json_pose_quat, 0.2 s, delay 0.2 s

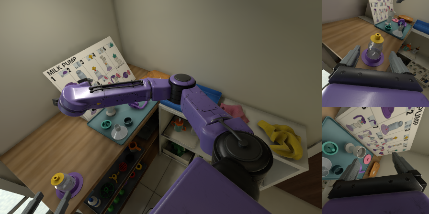R 632 -194 961, 66 -46 -59, 60 -14 79, 94. L 431 123 830, 67 -66 -33, -70 -71 0, 84. Base. Camera 104 -56 1402, 45 -47 -76, -72 -69 0
{"right": {"position": [0.632, -0.194, 0.961], "rotation": [0.423, 0.736, 0.503, 0.161], "gripper": 0.094}, "left": {"position": [0.431, 0.123, 0.830], "rotation": [0.219, 0.754, -0.310, 0.536], "gripper": 0.084}, "base": [0.000, 0.000, 0.000]}

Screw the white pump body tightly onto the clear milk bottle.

{"right": {"position": [0.650, -0.223, 0.921], "rotation": [0.136, 0.928, 0.341, 0.066]}}
